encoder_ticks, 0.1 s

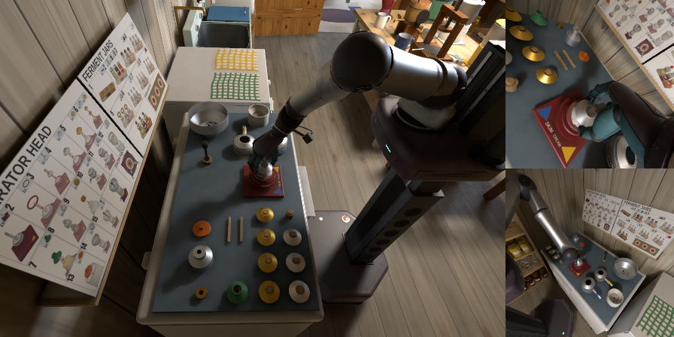R joints -26 69 -44 117 -52 -63 45, 484 -8 105, 0 2 -100, 87 48 1, 55, tips 15 12 124, 24 82 125, 6 82 125, -10 40 64, -21 40 58. Torso joints 883. Base. Camera 562 585 801, -4 -64 -77, -100 1 4
1749,2828,1542,3378,1457,1335,2557,55,15,12,124,24,82,125,6,82,125,-10,40,64,-21,40,58,883,0,0,2048

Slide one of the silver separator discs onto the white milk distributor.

1753,2853,1554,3368,1481,1330,2545,53,15,14,124,24,82,125,6,82,125,-10,40,65,-21,40,57,883,0,0,2048
